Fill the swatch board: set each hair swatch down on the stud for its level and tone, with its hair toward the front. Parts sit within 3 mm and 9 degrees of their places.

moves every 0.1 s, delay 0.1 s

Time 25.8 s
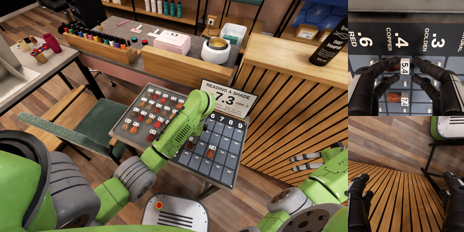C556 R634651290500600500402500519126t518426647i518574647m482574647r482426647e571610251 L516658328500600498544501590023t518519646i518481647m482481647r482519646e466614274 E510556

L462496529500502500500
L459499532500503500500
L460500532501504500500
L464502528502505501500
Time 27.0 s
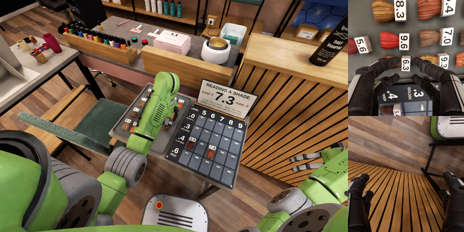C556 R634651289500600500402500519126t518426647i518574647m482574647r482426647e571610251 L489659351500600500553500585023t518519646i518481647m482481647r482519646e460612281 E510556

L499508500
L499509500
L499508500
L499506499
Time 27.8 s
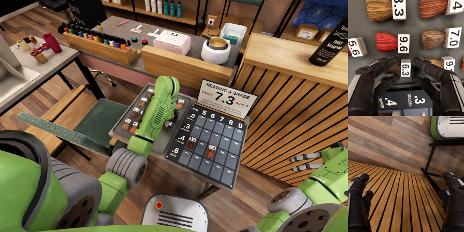C556 R634651289500600500402500519126t518426647i518574647m482574647r482426647e571610251 L489664351500600500553500585023t518519646i518481647m482481647r482519646e460615281 E510556

Lt500495500i500505500m500505500r500495500
hold
hold
Lt500498499i500504499m500504499r500497499
L499496499
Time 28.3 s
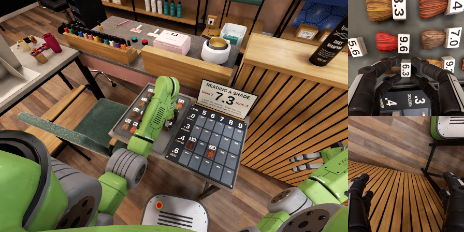C556 R634651290500600500402500519126t518426647i518574647m482574647r482426647e571610251 L489664351500600500553500585015t518515647i518484647m482485647r482515647e460615281 E510556

L499489499t500497499i500504499m500503499r500497499
L505481498
L515475496
L528478492
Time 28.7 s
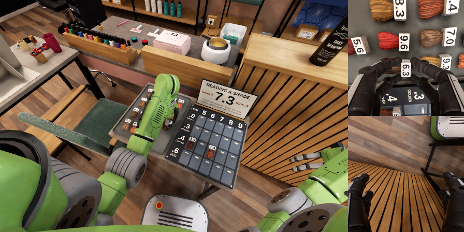C556 R634651289500600500402500519126t518426647i518574647m482574647r482426647e571610251 L490660350500600500552500585014t519515646i518485647m482485646r482515646e460613281 E510556

L541487488500499500500
L550495486500497500500
L553499485500496500500
L553499485500495499500
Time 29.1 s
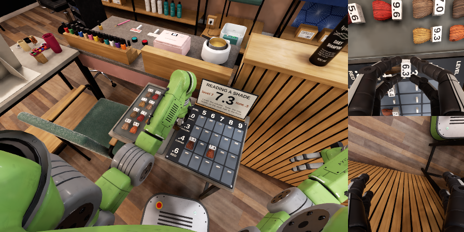C556 R634651290500600500402500519126t518426647i518574647m482574647r482426647e571610251 L506654346500600500551500586014t519515646i518485647m482485646r482514646e467610283 E510556

L552499485500495499500
L549502486500495499500
L542506488500496499500
L530510491
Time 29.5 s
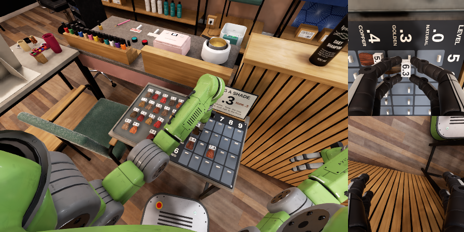C556 R634651290500600500402500519126t518426647i518574647m482574647r482426647e571610251 L528654340499600500545501589014t519515646i518485647m482485646r482514646e478610285 E510556

L516512495
L505510498
L499505499
L498501499
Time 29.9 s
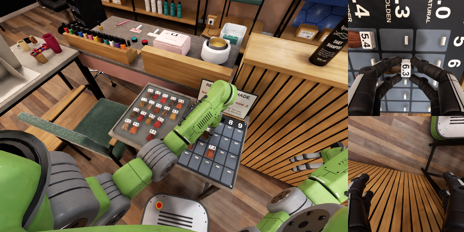C556 R634651290500600500402500519126t518426647i518574647m482574647r482426647e570610251 L537659338499600500543501590014t519515646i518485647m482485646r482514646e482612286 E510556

hold
hold
L499501500
L499503500
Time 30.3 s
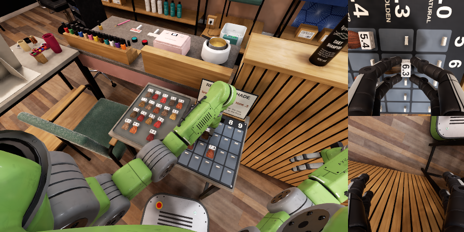C556 R634651289500600500402500519126t518426647i518574647m482574647r482426647e570610251 L537659338500600500543500590014t519515646i518485647m482485646r482514646e482612286 E510556

L498504499
L498504499
L499505499
L499505499500500501500
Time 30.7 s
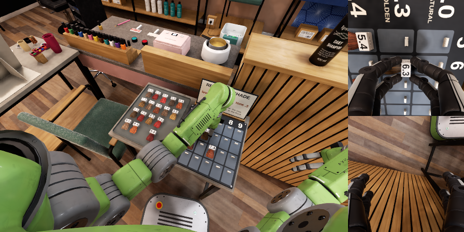C556 R634651289500600500402500519126t518426647i518574647m482574647r482426647e571610251 L536661338500600500543500590014t519515646i518485647m482485646r482514646e482613285 E510556

L499504499
hold
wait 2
Lt500499500i500502499m500501500r500499500
Lt500499500i500500501m500500501r500499500
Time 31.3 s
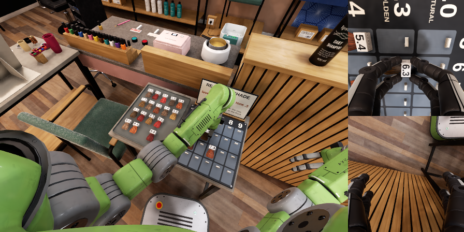C556 R634651290500600500402500519126t518426647i518574647m482574647r482426647e570610251 L537663338499600500543501590015t519515647i518484647m482485647r482515646e482614286 E510556

Lt500501500i500499500m500499500r500501500
Lt500502500i500498500m500498500r500502500
Lt500503500i500498500m500497500r500503500
Lt500503500i500497500m500497500r500503500
Li500497500
hold
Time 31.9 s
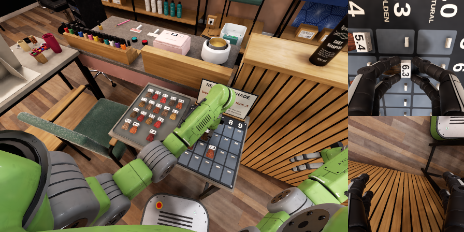C556 R634651289500600500402500519126t518426647i518574647m482574647r482426647e570610251 L536663338499600500543501590020t519518647i518482647m482482647r482518646e482614286 E510556

L499495499i500498500m500498500
L499489499i500498500
L494484504m500499500r500501500
L485482511i500500499
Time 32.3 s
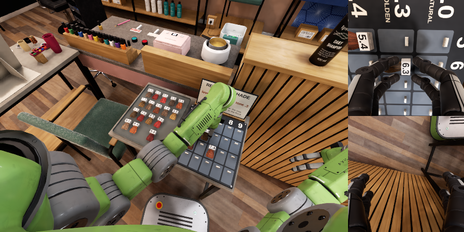C556 R634651289500600500402500519126t518426647i518574647m482574647r482426647e570610251 L536660338499600500543501590023t519519647i518480647m482481647r482518646e482613286 E510556

L474485519t500501500i500501500
L464492526500499500500
L458497531
L457499532
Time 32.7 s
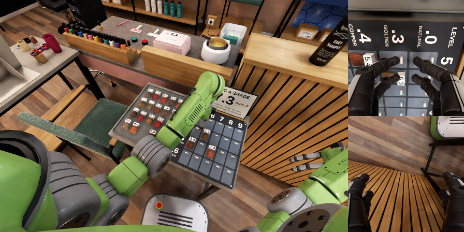C556 R634651290500600500402500519126t518426647i518574647m482574647r482426647e570610251 L525655347499600500543501590023t519520647i518480647m482481647r482519646e478610288 E510556

L458500532
L458500531500499500500
L460500529
L465503525501499500500
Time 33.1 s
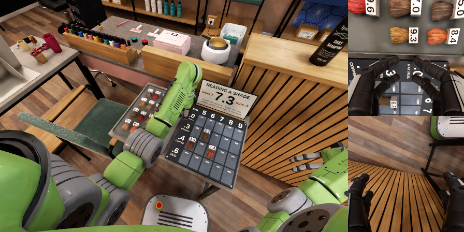C556 R634651289500600500402500519126t518426647i518574647m482574647r482426647e571610251 L510655359500600499542501591023t519520647i518481647m482481647r482519646e472609294 E510556

L474506519
L485509511
L493507505
L497503501
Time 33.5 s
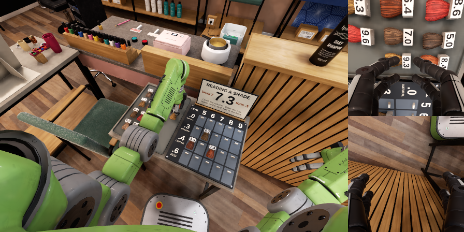C556 R634651289500600500402500519126t518426647i518574647m482574647r482426647e571610251 L499659368500600499541501591023t519520647i518481647m482481647r482519646e468609298 E510556

hold
hold
L498504499500499500500
L497508500500498500500
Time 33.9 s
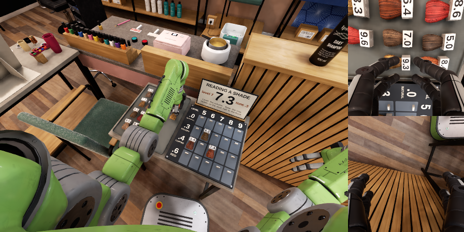C556 R634651289500600500402500519126t518426647i518574647m482574647r482426647e571610251 L498659368500600500541500591023t519520647i518481647m482481647r482519646e468610298 E510556

L497510500
L499508500
L499506499
L499504499
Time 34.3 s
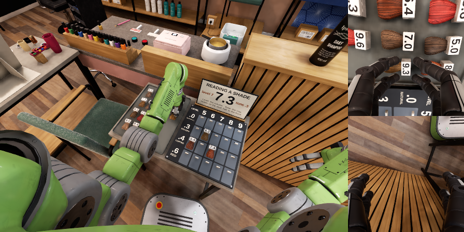C556 R634651289500600500402500519126t518426647i518574647m482574647r482426647e571610251 L498663368500600500540501592023t519520647i518481647m482481647r482519646e468611298 E510556

L499502499
hold
hold
Lt500497500i500503500m500503500r500498500
Lt500495500i500505500m500505500r500496500
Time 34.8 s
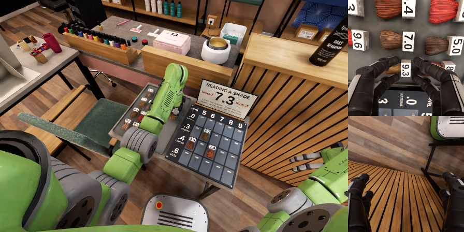C556 R634651289500600500402500519126t518426647i518574647m482574647r482426647e571610251 L498664368500600500540500592023t519520647i518481647m482481647r482519646e468612298 E510556

Lt500495500m500505500r500496500
Lt500498499i500504499m500503499r500497499
Lt500498499i500504498m500504498r500497499
Lt500497499i500505498m500504499r500497499
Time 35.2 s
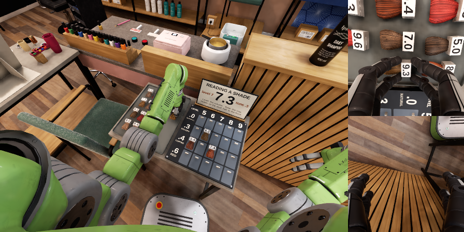C556 R634651289500600500402500519126t518426647i518574647m482574647r482426647e571610251 L498664368500600500540500592015t519515647i518484647m482485647r482516646e468612298 E510556

L499498499i500504499m500503500
L499492499m500502500
L501485498
L509477493
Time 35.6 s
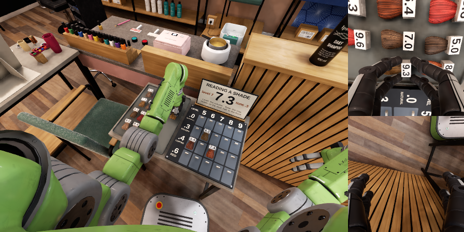C556 R634651289500600500402500519126t518426647i518574647m482574647r482426647e571610251 L498663368500600500540500592014t519515646i518485647m482486647r482515646e468612298 E510556

L519475486
L532482478
L542492472e516496490
L546498470e518498489
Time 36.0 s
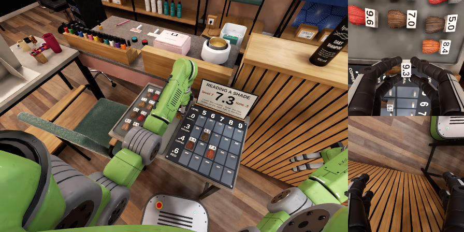C556 R634651289500600500402500519126t518426647i518574647m482574647r482426647e571610251 L508654362500600500540500592014t519515646i518485647m482486647r482515646e471608296 E510556

L546499470e519499490
L546500470500501499500
L546499469
L545499469500501499500
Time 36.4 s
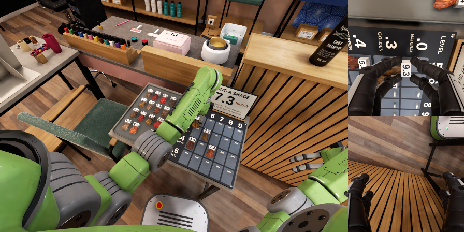C556 R634651289500600500402500519126t518426647i518574647m482574647r482426647e570610251 L525654351499600500540500592014t519515646i518485647m482486647r482515646e479608292 E510556

L546499469
L546500469500501499500
L546499470
L545499470499501499500
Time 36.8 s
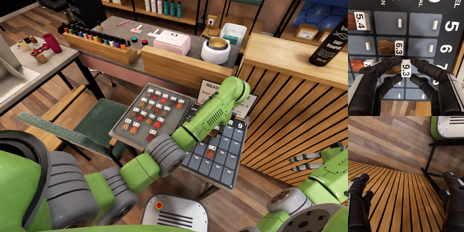C556 R634651289500600500402500519126t518426647i518574647m482574647r482426647e570610251 L548654336500600501541500591014t519515646i518485647m482486647r482515646e488608288 E510556

L544499470
L540503473500501499500
L533508478
L520512486
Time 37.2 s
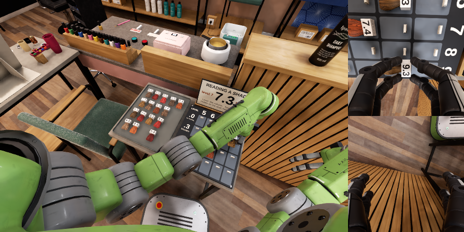C556 R633651290500600500402500519126t518426647i518574647m482574647r482426647e570610251 L566655325499600500543500591014t519515646i518485647m482486647r482515646e499605286 E510556

L508512493
L500508498
hold
hold
